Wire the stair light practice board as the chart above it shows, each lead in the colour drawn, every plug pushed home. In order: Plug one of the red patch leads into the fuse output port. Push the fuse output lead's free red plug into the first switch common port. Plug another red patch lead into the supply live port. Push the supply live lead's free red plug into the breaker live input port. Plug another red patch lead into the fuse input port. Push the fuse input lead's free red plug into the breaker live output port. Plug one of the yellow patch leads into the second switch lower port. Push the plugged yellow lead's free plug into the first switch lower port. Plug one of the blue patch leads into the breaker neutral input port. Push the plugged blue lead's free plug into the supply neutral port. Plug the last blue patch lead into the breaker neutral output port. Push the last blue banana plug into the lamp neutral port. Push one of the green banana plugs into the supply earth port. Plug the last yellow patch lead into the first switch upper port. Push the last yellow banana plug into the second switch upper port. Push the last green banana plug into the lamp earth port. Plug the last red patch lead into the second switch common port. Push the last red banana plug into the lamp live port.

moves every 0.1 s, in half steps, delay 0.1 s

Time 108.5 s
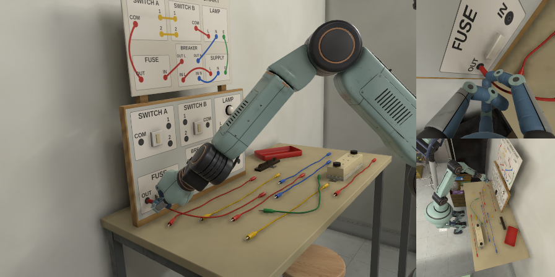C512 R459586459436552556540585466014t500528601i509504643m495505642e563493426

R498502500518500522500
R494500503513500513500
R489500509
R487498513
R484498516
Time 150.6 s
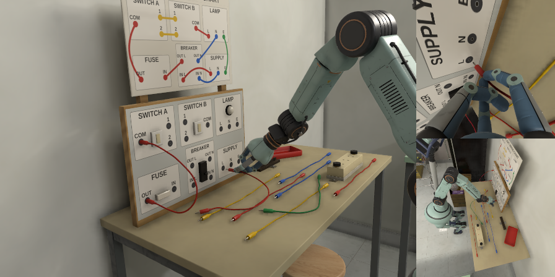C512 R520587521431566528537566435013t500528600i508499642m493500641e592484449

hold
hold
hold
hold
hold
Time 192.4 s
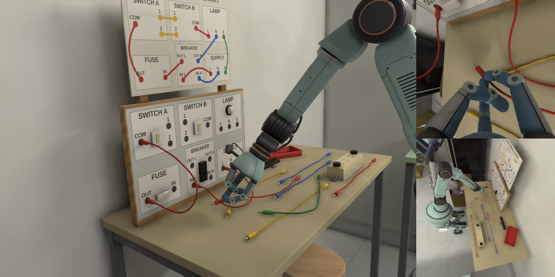C512 R506590467438579498576560524012t500528599i508500642m493500641e594479434

R449492505506558503500
R449494505506558503500
R447494505505558507500
R445492506505558511500
R445492510507554511500
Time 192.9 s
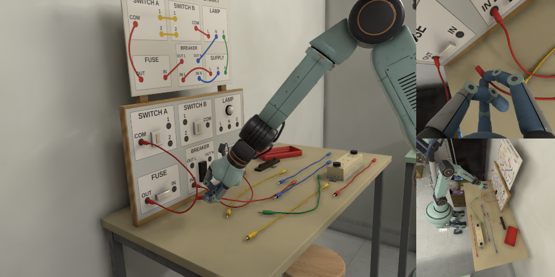C512 R492589469445576535576563484012t500528599i508500642m493500641e588480431

R452496513507546509500
R460498514505536509500
R472498515503522506500
R480500514504512504500
R491500509
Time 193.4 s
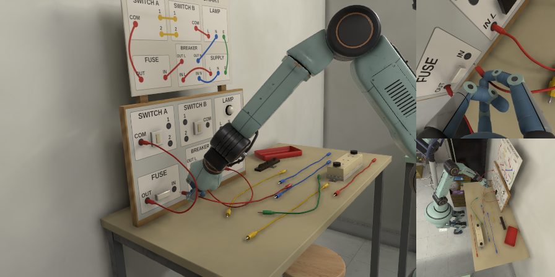C512 R481587474455570555562569463012t500528599i508500642m493500641e575486430

hold
hold
R500500500
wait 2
R498498504504500504500
R495496508505500509500
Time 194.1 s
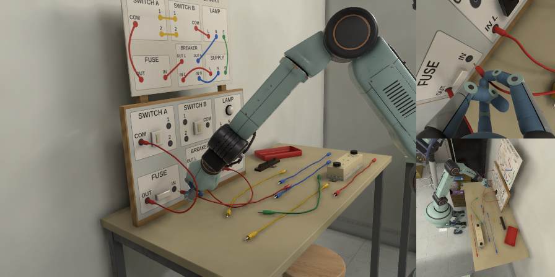C512 R481587474455570556562570463012t500528599i508500642m493500641e574487431

R493498507
R491498507502500502500
R491500507
R491500507
R491500507
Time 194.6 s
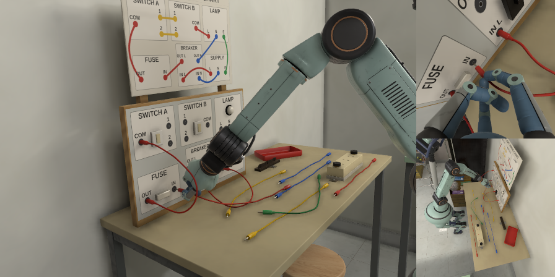C512 R479587476452566558559573465012t500528599i508500642m493500641e573487431

R493500507
R495500506
hold
hold
hold
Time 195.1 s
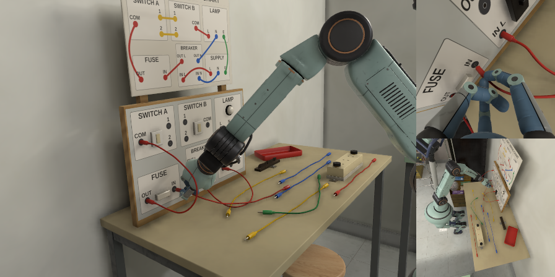C512 R477587478452566558559573465012t500528599i508500642m493500641e572488432

hold
R498502502
R496502502
R493502505
R491500507
R489500509
R489498511
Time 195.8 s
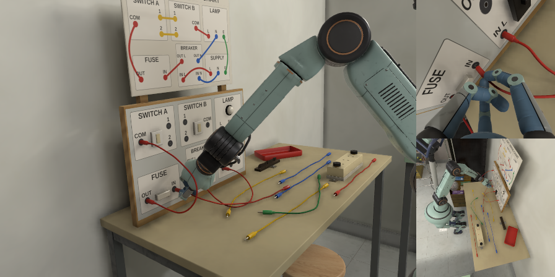C512 R476587478452566558559573465012t500528599i508501642m493501641e571489432

R487498513
R485498512
R484498514
R485496512
R487498513
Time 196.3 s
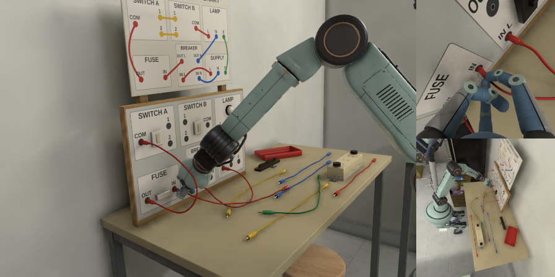C512 R474586480452567557559573465014t500528599i508504643m493504642e570490433

R489502511t500500502
R497506506t500500503
R502508500
R502508500t500500499i487495493m513494492
Rt500500497i488498494m513497493
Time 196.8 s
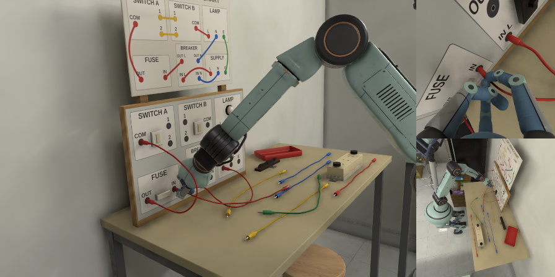C512 R474587480452567557559573465013t500528602i508503642m493503642e570490432

hold
hold
hold
Rt500500501i507504499m493504499
Rt500500502
hold
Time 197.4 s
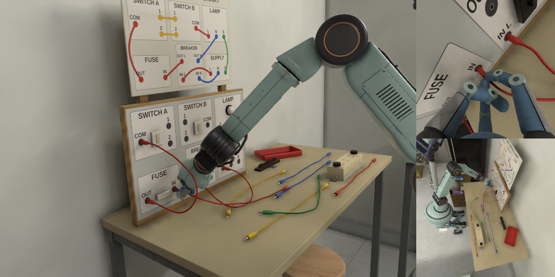C512 R474587480452566558559573465016t500528599i510504641m492503641e570490432

Rt500500502i509505501m492505501
Ri504503504m495504504
Rt500500499i500501503m500501503
Rt500500497i496500502m503499502
Rt500500498i497500502m502499502
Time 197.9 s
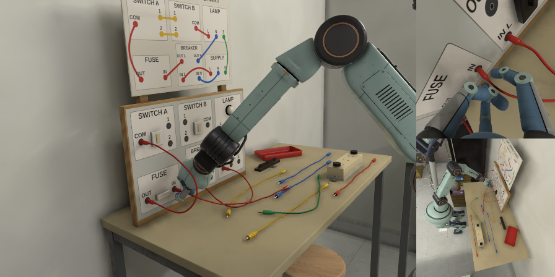C512 R474587480452566558559573465028t500528601i517508644m484509644e570490433

Rm500500503
hold
Rt500500501m500501501
hold
R502496498t500500502
R507482493500502502500t500500502
R514466485499504506500t500500502
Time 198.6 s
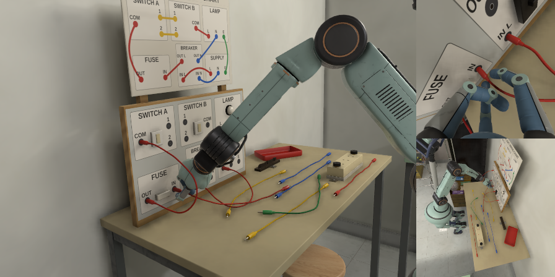C512 R474587480452566558559573465026t500528600i515509646m485509646e570490432

R533454477495512510500
R555454476491522511500
R577472498491536509500
R588494527489548505500
R590506542489556505500
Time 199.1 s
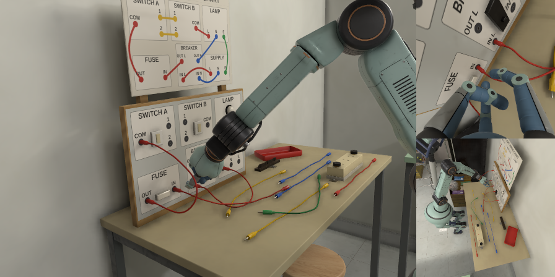C512 R486577476457565562546575453026t500528602i515509646m485509646e581482429

R584510545489558505500
R574510542492556503500
R564510539494552503500
R551510531496544504500
R538508524498534502500
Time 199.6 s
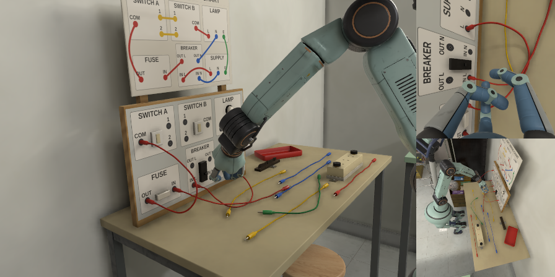C512 R508579488487570570512572431026t500528602i515509646m485509646e583482430

R519504512500518500500
hold
R502500500
hold
hold
hold
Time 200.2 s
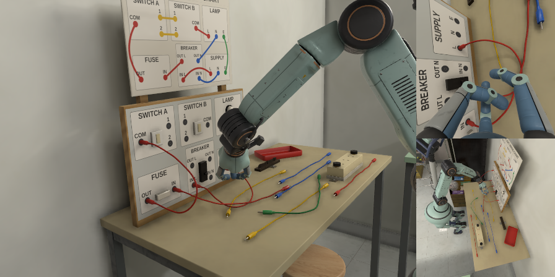C512 R514580491498570571500571430026t500528602i515509646m485509646e582482431

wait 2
R516502506498504498500
R533504513498510498500
R548508519498522500500
R558510520498534502500
R562510521500542502500
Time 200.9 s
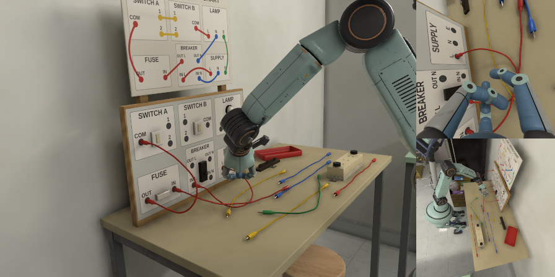C512 R520581494504571570495570429026t500528602i515509646m485509646e583482432

R560510522500546504500
R560510522500550504500
R558510522500550502500
R556514522500548502500
R556520522500548500500
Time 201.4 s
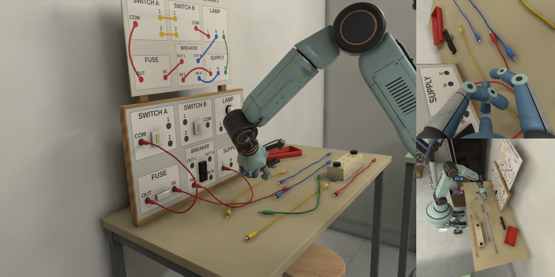C512 R537584500531572562463569438026t500528603i515509646m485509646e581484435

R547528517500544496500
R533538513499534494500
R517538508499522494500
R506532503498510496500
R500518500
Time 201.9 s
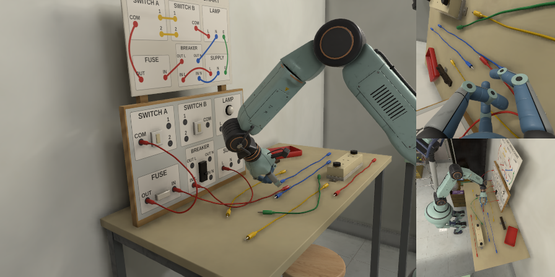C512 R549592504552571547446570454026t500528602i515509646m485509646e574490443

hold
hold
hold
hold
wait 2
Ri502501500m498501500
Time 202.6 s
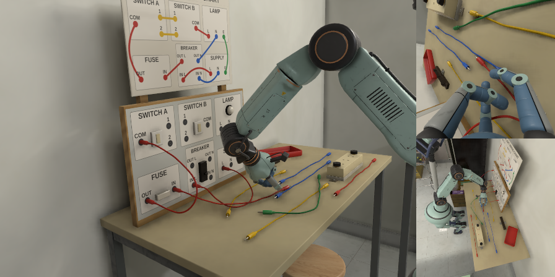C512 R549594504553571546446570454026t500528602i515509646m485509646e573492444

hold
hold
hold
hold
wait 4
R515506508
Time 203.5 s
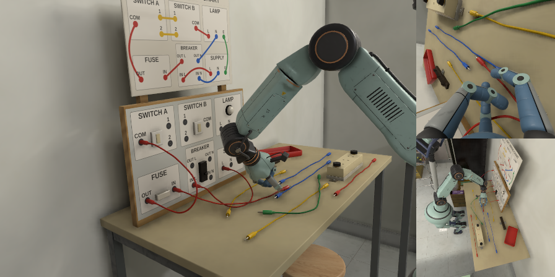C512 R549594504553571546446570454029t500528602i517510646m483510646e573492444

R528514517
R534516522
R530516519
R519520512500500498500
R509524507
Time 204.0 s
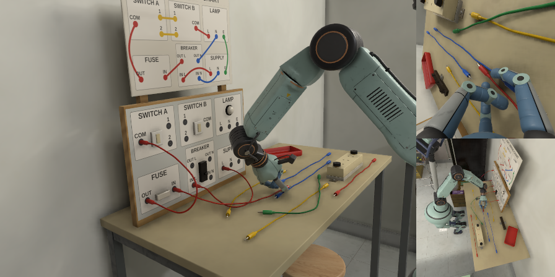C512 R556598508554571546446571454029t500528602i517510646m483510646e574492445

R502524502500500500500
R502520500
R502516500i500504502m500504502
Ri500509503m500510503
Ri499514504m501514504
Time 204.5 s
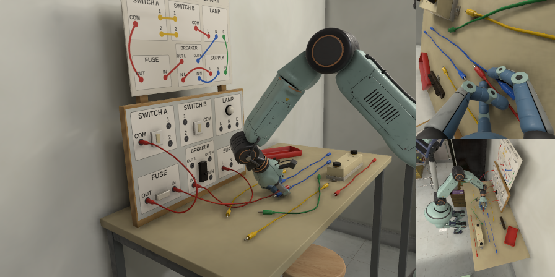C512 R556601508554571546446571454025t500528602i516504644m484504645e573494447

R504512504i500515504m499515504
Ri488506500m512506500
R504514502i483497492m517497492
Rt500500499
Ri492500495m508500495
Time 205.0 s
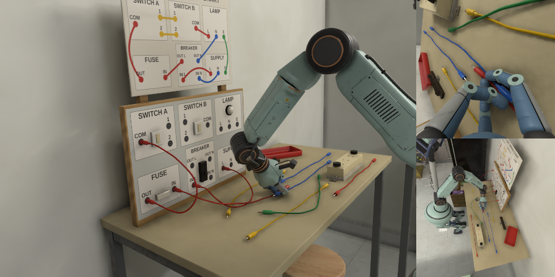C512 R556602508554571546446571454014t500528602i508502643m492502643e573494447

Ri494503498m507503498
Rt500500501m507503498
Ri494502498
Rt500500498m507502497
hold
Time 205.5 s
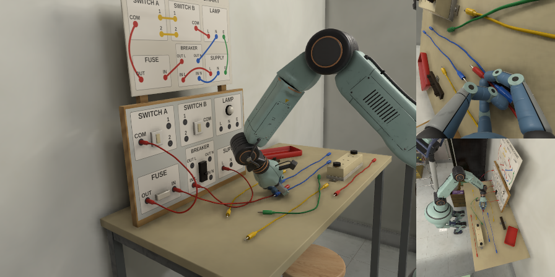C512 R556602508554571546446571454014t500528602i508501642m492501642e572494447

hold
Ri495502498
hold
hold
Rt500500501i487498494m514497493
Rt500500502m514498493
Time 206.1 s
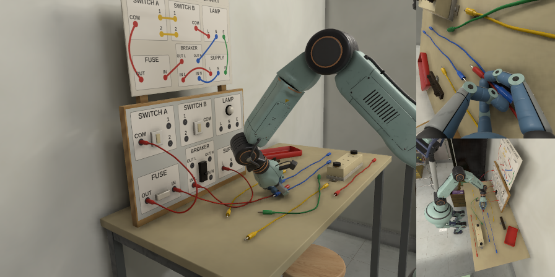C512 R556602508554571546446571454014t500528600i508501641m492501641e572494447

hold
hold
Rt500500499
Rt500498498
hold
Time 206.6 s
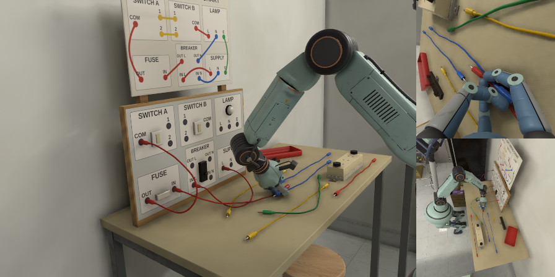C512 R557602508554571546446571454013t500528601i508500641m493500641e572494447

hold
hold
hold
R500484500502498502500
R496464500501492506500
R483450492499478506500
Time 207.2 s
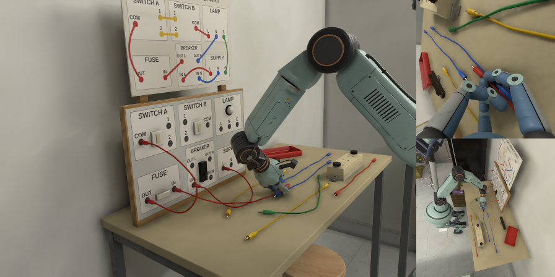C512 R556600508552571547446570454011t500526599i508500642m493500642e573493447

R467448485498464504500
R454456479496454502500
R444466476494446499500
R442474476494446497500
R444476478494446495500
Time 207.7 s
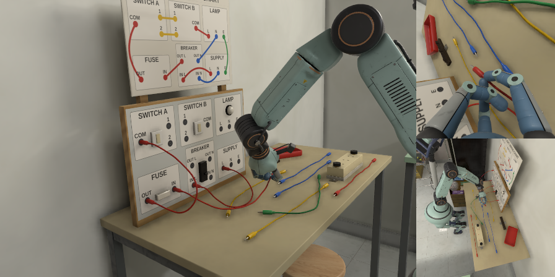C512 R544588504529574561467567433011t500526599i508500642m493500642e583484437

R446478478497446494500
R448480479499448494500
R446482478499446492500
R446482478501446492500
R442482478503446492500
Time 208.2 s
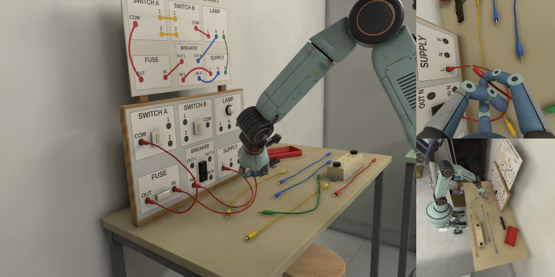C512 R528583498501575567509566426011t500526599i508500642m493500642e589480432

R442482478503448490500
R440484480505446490500
R438482479507446491500
R432480477509448491500
R428480478511448493500
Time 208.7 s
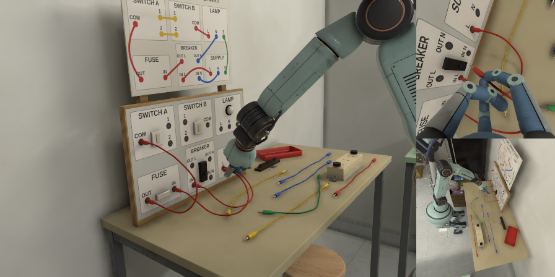C512 R511578491475572564550567444011t500526599i508500642m493500642e592478430

R431482489511456495500
R442486500510468497500
R459492508506484499500
R475498511
R489500509
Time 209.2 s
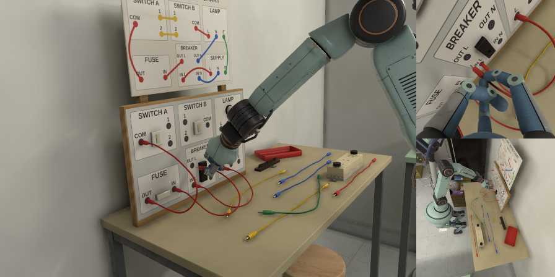C512 R495574490459569560566568467011t500526599i508500642m493500642e589480431

R498500504502500502500
hold
hold
hold
R498500500500508500500
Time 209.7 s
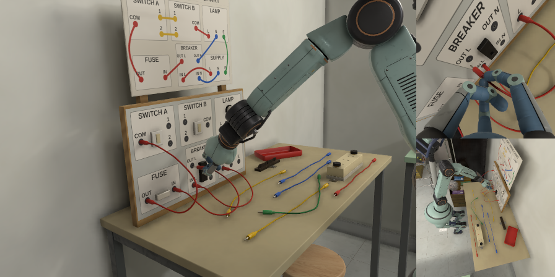C512 R494574490459568560565569467011t500526599i508500642m493500642e587480431

R496500502500516500500
R494502501502518502500
R496502504502516502500
R495500506500510500500
R493500507500504500500
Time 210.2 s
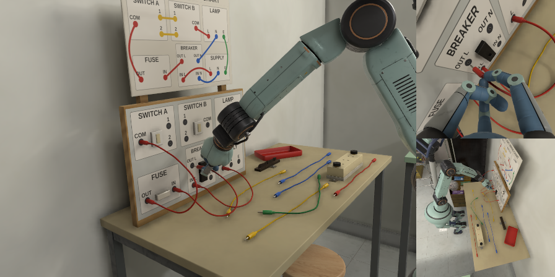C512 R494574491466567566560569460011t500526599i508500642m493500642e584482431

R491500507
R491500507
R491500507
R491500507
hold
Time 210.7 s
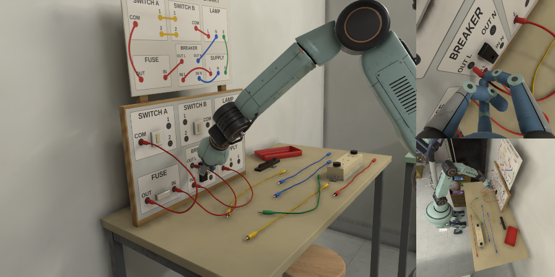C512 R491574493467567566559569459011t500526599i508501642m493500642e582483432

hold
hold
hold
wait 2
R495500506
R491500511
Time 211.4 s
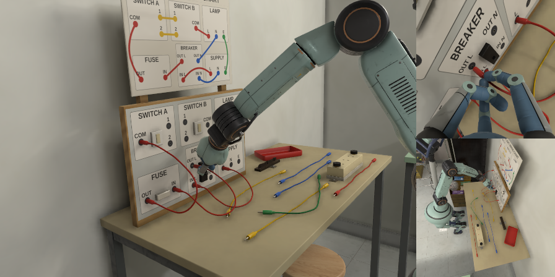C512 R491574494467567566559569459011t500526600i508501642m493500642e581483432

R487500513
R487500511
R487498511
R484498514
R484498516
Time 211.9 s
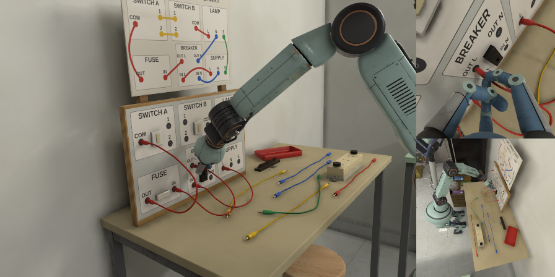C512 R489574495467567566560569459013t500526599i508502642m494506642e579484433

R484498514t500502501
R487498513
R491502511t500502502
R497508506t500501502
R504510500
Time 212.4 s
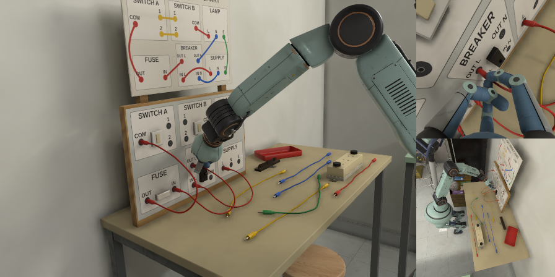C512 R487573496467568566559569459016t500528601i509504643m495508642e578485434

R504510500t500499499i487496493
hold
hold
R500502504
hold
hold
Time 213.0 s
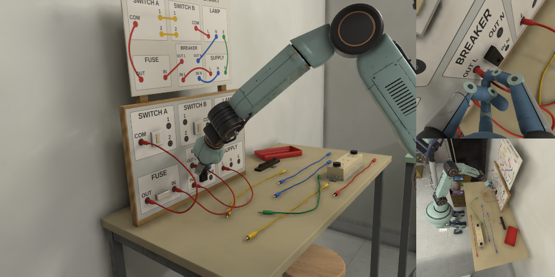C512 R488574496467567566559569459012t500527601i508500642m494504642e579485433

Rt500501500i507504499m493504499
Rt500501501
hold
Rt500500501i509505501m491505501
Rt500499498i504505504m495503504
Ri500503503m499500503
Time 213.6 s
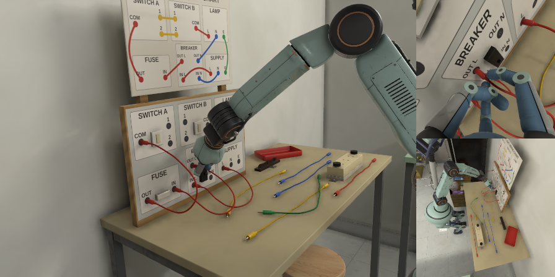C512 R488574496467567566559569459023t500528602i515504641m487508641e579485434

Ri496501502m503498502
Ri497501502m502499502
Ri499501503m500500503
Rt500500501
Rt500501501
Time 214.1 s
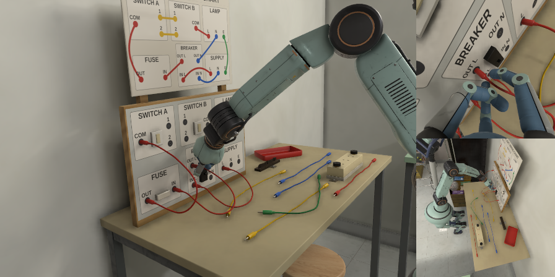C512 R488574496467567566559569459025t500527600i515508646m485509646e579485434

Rt500501502
R500498498t500501502
R505482492500500504500
R512466485499502506500
R534456479499508510500
R554458483495516512500
R573482514493530509500
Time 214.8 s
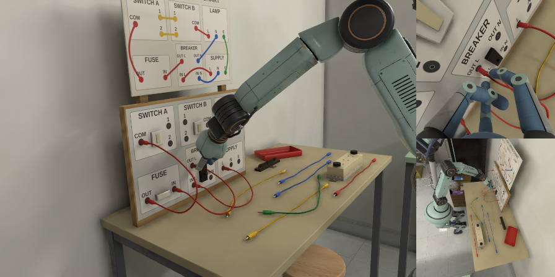C512 R492568493465566567555572457026t500529602i515508647m485509647e585481431

R587508549491544505500
R586524567491550505500
R585528573493554505500
R583530573495558508500
R577528572495558508500
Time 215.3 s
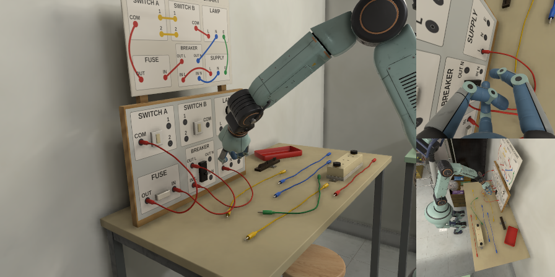C512 R515569506488569571528571436026t500529602i515508647m485509647e590479432

R575530572497558508500
R575530572499558508500
R577532574501558508500
R579534575503556506500
R577536574505554507500
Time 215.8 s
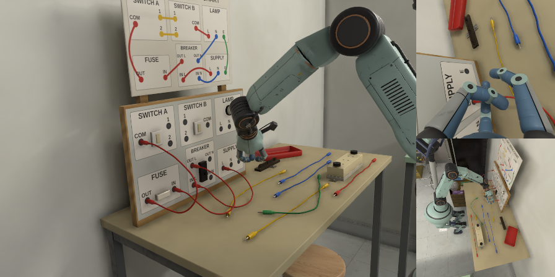C512 R537578526520571567484570430026t500529602i515508647m485509647e583485441

R575540574505552507500
R564546563504544502500
R549548547502532500500
R528542525500518498500
R511534509498508498500
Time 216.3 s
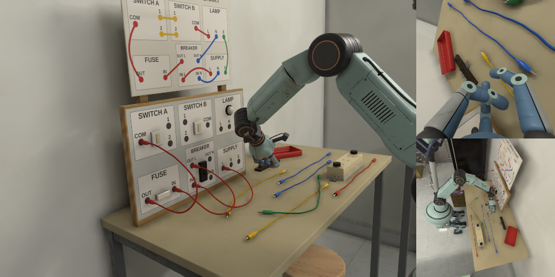C512 R555589543544571555454571446026t500529602i515508647m485509647e577496456

R500518502
R498506500
R498500498500500500500
hold
R500500500
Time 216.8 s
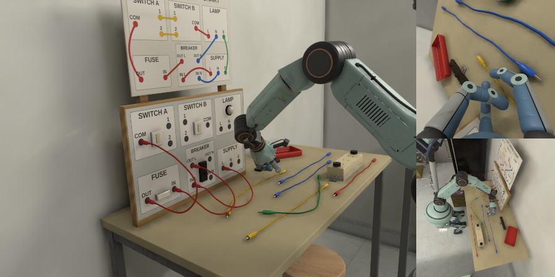C512 R557594544547571553453571447026t500529602i515508647m485509647e575499459

hold
hold
hold
R513506513
R525514527500498500500
R529518533
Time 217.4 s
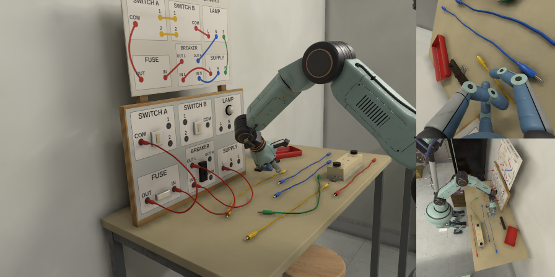C512 R558594545547571553453571447026t500529602i515508647m485509647e575500459

R527518531500498500500
R518522520
R507524509
R502524502
R500520500
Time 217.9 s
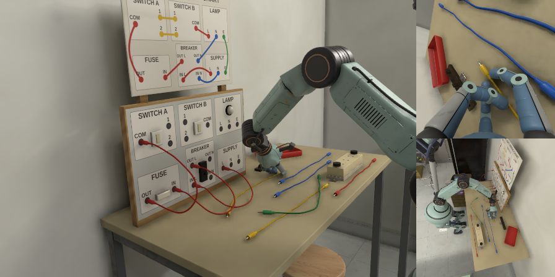C512 R563600552546571553454571446026t500529602i515508647m485508647e576503464

R502518500i500505501m499504501
Ri500510502m499509503
Ri501515503m498515504
Ri504517504m497517504
Rt500500499i489506500m511506500
